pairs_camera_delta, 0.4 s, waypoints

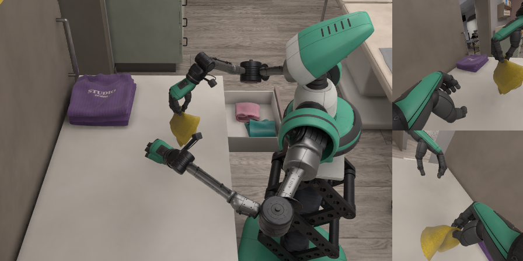R -62 -75 1731, -5 75 66, -90 26 -36, 3, tips 10 33 124, 21 50 126, 2 52 128, -13 49 122, -28 49 109. L -116 84 1584, 0 29 96, 80 58 -18, 45, tips 15 -17 124, 21 -77 125, 4 -76 125, -12 -77 121, -27 -79 110. Base. Camera 2139, 1 -74 -67

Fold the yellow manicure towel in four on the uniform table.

R: position x=-8 y=-9 z=-9 rotation rx=-0.2 ry=+10.1 rz=+10.2 grip=-3 thumb thumb_x=+11 thumb_y=+44 thumb_z=-24 index index_x=-3 index_y=-24 index_z=-12 middle middle_x=+3 middle_y=-17 middle_z=-10 ring ring_x=+1 ring_y=-2 ring_z=-1 little little_x=+0 little_y=+1 little_z=+0 | L: position x=+8 y=-8 z=+16 rotation rx=+9.5 ry=-3.6 rz=-11.1 grip=-1 thumb thumb_x=+0 thumb_y=+0 thumb_z=+0 index index_x=+0 index_y=+0 index_z=+0 ring ring_x=+0 ring_y=+0 ring_z=+0 little little_x=+0 little_y=+0 little_z=+0 | base forward=+0 left=+0 turn_left=+0.0
